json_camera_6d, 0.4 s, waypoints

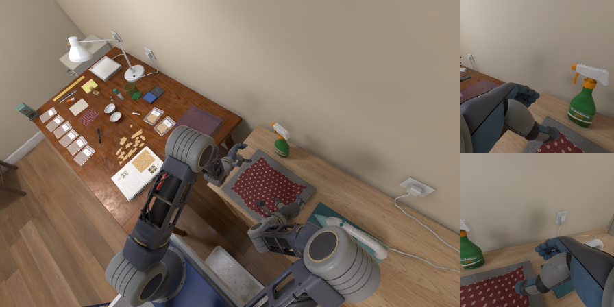R 221 176 874, 10 -30 95, 97 -18 -17, 64, tips 13 2 105, 17 79 106, 3 80 105, -10 80 103. L 78 0 1032, 82 6 56, 25 86 -45, 64, tips 13 -3 104, 18 -79 105, 3 -80 105, -10 -81 103. Camera 1091, -20 -46 -87
{"right": {"position": [0.221, 0.176, 0.874], "rotation": [-0.224, -0.935, -0.273, 0.969, -0.184, -0.165], "gripper": 0.064, "thumb": [0.013, 0.002, 0.105], "index": [0.017, 0.079, 0.106], "middle": [0.003, 0.080, 0.105], "ring": [-0.010, 0.080, 0.103]}, "left": {"position": [0.078, 0.000, 1.032], "rotation": [0.511, -0.511, -0.691, 0.248, 0.858, -0.450], "gripper": 0.064, "thumb": [0.013, -0.003, 0.104], "index": [0.018, -0.079, 0.105], "middle": [0.003, -0.080, 0.105], "ring": [-0.010, -0.081, 0.103]}}

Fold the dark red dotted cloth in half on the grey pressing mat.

{"right": {"position": [0.236, 0.171, 0.900], "rotation": [-0.357, -0.930, -0.082, 0.930, -0.347, -0.122], "gripper": 0.034, "thumb": [0.012, 0.015, 0.104], "index": [0.017, 0.061, 0.105], "middle": [0.004, 0.061, 0.105], "ring": [-0.011, 0.064, 0.103]}, "left": {"position": [0.086, 0.009, 1.046], "rotation": [0.675, -0.294, -0.676, 0.038, 0.930, -0.366], "gripper": 0.033, "thumb": [0.013, -0.015, 0.104], "index": [0.018, -0.060, 0.105], "middle": [0.003, -0.061, 0.105], "ring": [-0.010, -0.064, 0.103]}}
